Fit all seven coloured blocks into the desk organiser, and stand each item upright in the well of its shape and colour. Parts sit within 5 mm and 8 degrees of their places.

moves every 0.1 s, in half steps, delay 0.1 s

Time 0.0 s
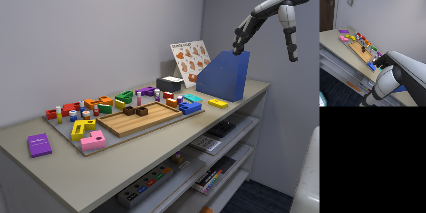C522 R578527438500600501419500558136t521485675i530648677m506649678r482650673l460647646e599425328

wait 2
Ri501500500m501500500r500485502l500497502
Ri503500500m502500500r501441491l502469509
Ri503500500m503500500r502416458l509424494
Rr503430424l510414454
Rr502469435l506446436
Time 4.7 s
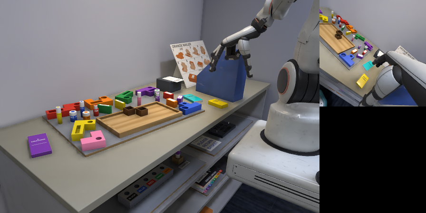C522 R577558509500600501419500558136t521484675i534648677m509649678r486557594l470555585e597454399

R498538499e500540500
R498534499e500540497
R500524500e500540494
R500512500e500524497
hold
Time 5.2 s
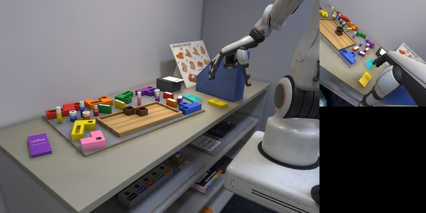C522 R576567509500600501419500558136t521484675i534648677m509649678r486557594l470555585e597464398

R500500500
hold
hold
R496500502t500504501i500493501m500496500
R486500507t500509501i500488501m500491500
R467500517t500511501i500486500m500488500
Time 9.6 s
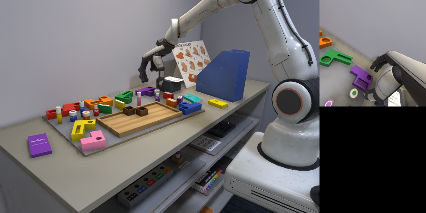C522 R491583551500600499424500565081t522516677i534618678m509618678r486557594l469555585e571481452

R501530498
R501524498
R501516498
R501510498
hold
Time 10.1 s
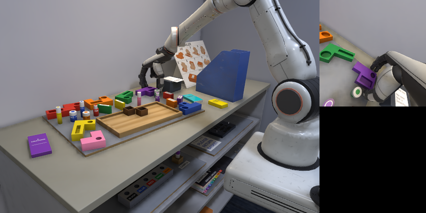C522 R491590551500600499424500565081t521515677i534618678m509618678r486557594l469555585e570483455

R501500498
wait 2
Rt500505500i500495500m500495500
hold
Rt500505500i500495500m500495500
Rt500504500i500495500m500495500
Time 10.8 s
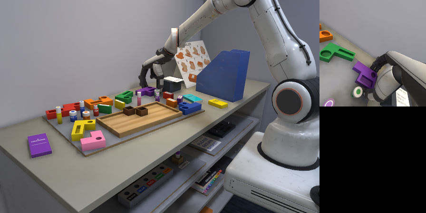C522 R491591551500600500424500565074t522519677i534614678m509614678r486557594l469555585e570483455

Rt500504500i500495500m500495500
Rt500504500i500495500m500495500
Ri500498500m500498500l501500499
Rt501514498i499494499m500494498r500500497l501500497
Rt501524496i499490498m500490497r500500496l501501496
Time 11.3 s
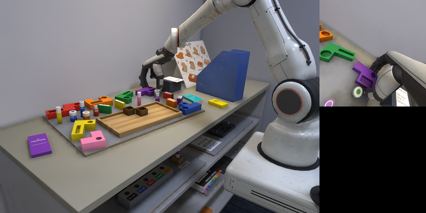C522 R491591551500600500424500565067t522521677i534609678m508610678r486557594l470555585e570483455

Rt502527495i499488498m500488496r500500496
Rt501528495i499486498m500486497r500500496l501501496
Rr500500496
Rr500500496l501501497
Rr500501496l500501497
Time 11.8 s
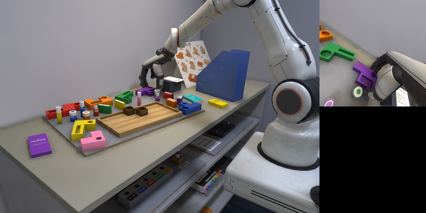C522 R491591551500600500424500565065t521523676i534609678m509609678r486557587l470557579e570483455

hold
R501492498t502527495r499501496l500501497
R501482498
R501458496500498500500r499501497l500501497
R501428490500494500500
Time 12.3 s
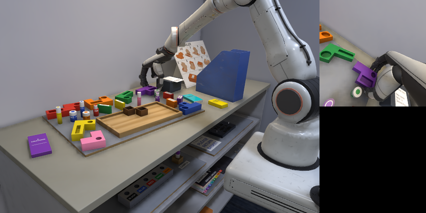C522 R491589551500600500424500565065t521523676i534609678m509609678r486558582l469559574e570483454

R501410480502486501500r500502498l500501498
R503418466499476502500
R503442456497468500500
R504472451497462500500r500502499
R504490446497460500500
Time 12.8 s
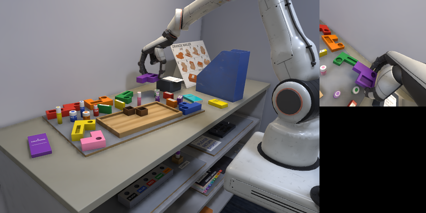C522 R491571543499600500413499549065t521523676i534609678m509609678r486560580l469560572e575477448

R504498446497460500500
R502498447499462502500
R504500446496462502500
R504500446496462502500
R504500446497460500500
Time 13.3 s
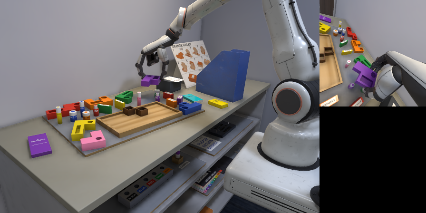C522 R492570529499600500401499515065t521523676i534609678m509609678r486561579l469560572e577475445

R504498446497462500500
R504498446496462499500
R502500444496460499500
R501500446497460500500
R504500446497462500500
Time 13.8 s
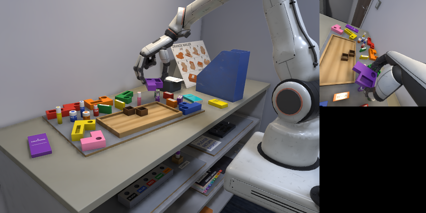C522 R493571515500600500402500478065t521523676i534609678m509609678r486561579l469560572e577475444

R505498447496462499500
R504504446497462497500
R502512447497462497500
R504530449496464499500
R503556453497468500500
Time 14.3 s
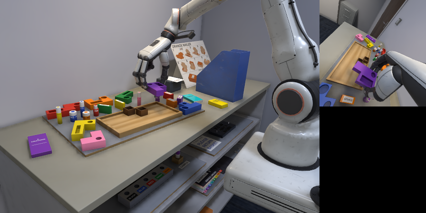C522 R494572501501600500416500446065t521523676i534609678m509609678r486561579l469560572e575475444

R502566463498476499500
R502548478498486499500t503527495
R502524491497494500500
hold
R501502498
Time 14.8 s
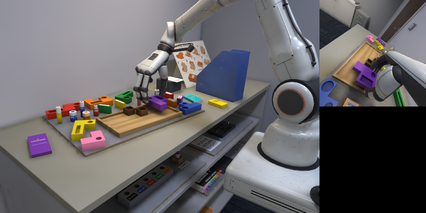C522 R494585494501600499425500433065t522523676i534609678m509609678r486561579l469560572e571478446

R501498498500500500500
hold
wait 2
R502498501503498500500
R502500501
R501504498501498498500
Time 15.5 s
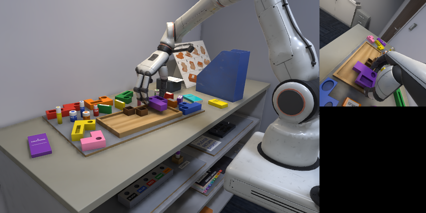C522 R494585495501600500426501433065t522523676i534609678m509609678r486561579l469560572e571478446

R501508498
R501510498
R502508501
R503508503
R502510504
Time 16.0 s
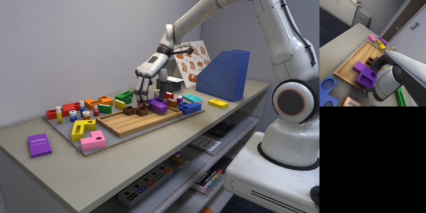C522 R494588495502600500426501432065t522523676i534609678m509609678r486561579l469560572e570478447

R503508503
R502502501
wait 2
Rt501523496i499488498m499488497
Rt500510499i500495500m500495499
Rt500499500i500501500m500501500
Rt500499500i500501500
Rt500499500i500502500m500502500
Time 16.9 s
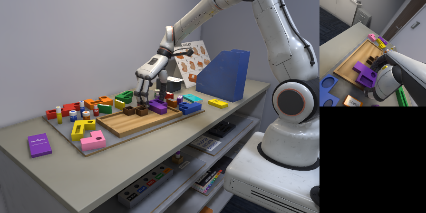C522 R494589495502600500426501432068t522521677i534610678m509610678r486561579l469560572e569479448

Rt500499500i500502500m500502500
Rt500496500i500504500m500505500r500500501l500500501
Rt500494500i500506500m500506500r500499502l500499502
Rt499496500r500497509l501497507
Rr500498505l502495507
Rr500498509l501498507
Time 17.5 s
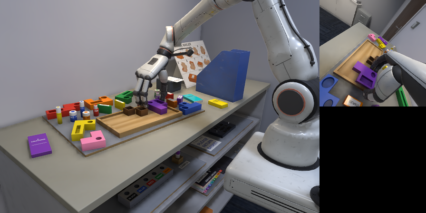C522 R494589495502600500426501432080t522515677i534617678m509617678r486559585l469557577e569479448

R501490498r500499507l500500504
R501480498l500501504
R498466496502504501500
R495458491500506500500r500500501
R493464484500508500500l501499501
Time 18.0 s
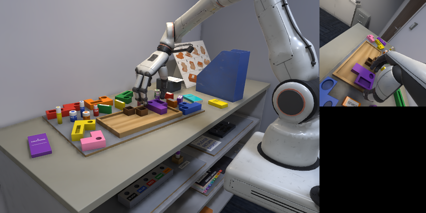C522 R494584495501600500425501434081t521515677i534617678m509617678r486558593l469556584e570478447

R493482481500512500500
R491496479500514500500
R490498478499514502500
R490498478499514502500
R490498478502516501500
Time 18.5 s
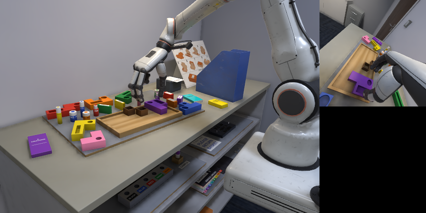C522 R491581490502600499418501443081t521515677i534617678m509617678r486557593l470555584e573475441

R490500478502516501500
R490498478502516501500
R490498478500516500500
R490498478500516500500
R492498478502518501500
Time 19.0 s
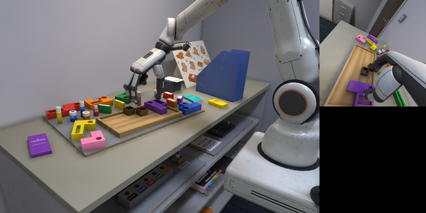C522 R487581484502600499410501456081t521515677i534617678m509617678r486557593l470555584e575472435

R490496478500518503500
R490498478500518503500
R490498478502518501500
R490498478500518500500
R490498478500518500500
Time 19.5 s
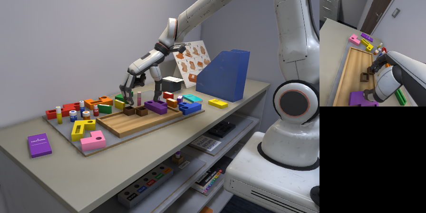C522 R484581478501600500404501473081t521515677i534617678m509617678r486557593l470555584e579469429

R490500478502520501500
R490498478502520501500
R490496478502520501500
R491498479502520501500
R490498478502520501500
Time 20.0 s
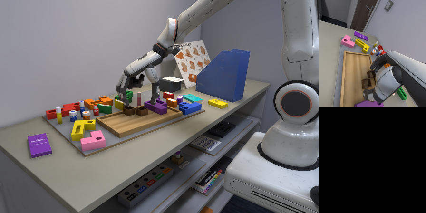C522 R481581473501600500400501491081t521515677i534617678m509617678r486557593l470555584e582467423

R490498478500520500500
R490498478500522500500
R491500479502522501500
R491498479502522501500
R490498478500522500500
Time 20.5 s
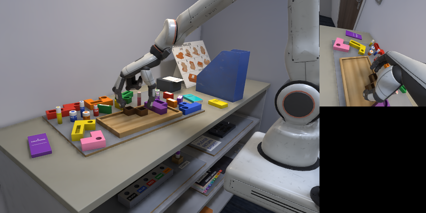C522 R478581467500600500401500512081t521515677i534617678m509617678r486557593l470555584e585466419

R490498478500524500500
R490498481502524501500
R490498478502524501500
R490500478500524500500
R488498480500524500500
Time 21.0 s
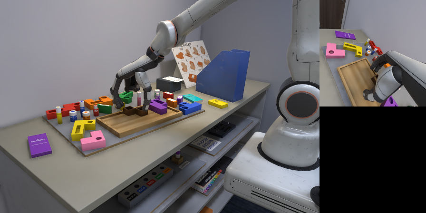C522 R475581461500600500406500534081t521515677i534617678m509617678r486557593l470555584e587466415

R490498481500524500500
R491498479502524501500
R491498479502524501500
R490498481500526500500
R490500481501528498500
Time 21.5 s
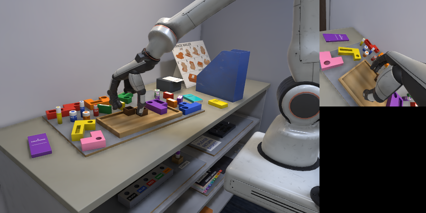C522 R472581456499600499416500554081t521515677i534617678m509617678r486557593l470555584e587465413

R488500480501528498500
R488498480502528501500
R488498480502528501500
R488498480500528500500
R488498480500528500500
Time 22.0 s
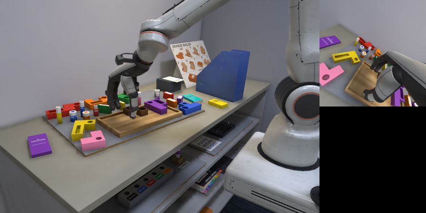C522 R468581450499600500433499574081t521515677i534617678m509617678r486557593l470555584e583466412

R490500481500528500500
R490500481500530500500
R490500478501530498500
R490500478501530498500
R490500478500530500500
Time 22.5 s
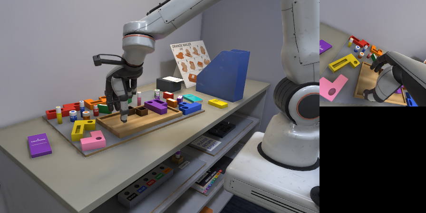C522 R465581444499600501457499590081t521515677i534617678m509617678r486557593l470555584e576468411

R490498481500530500500
R490498481500530500500
R490500478500530500500
R490500478500532500500
R488500480498532499500
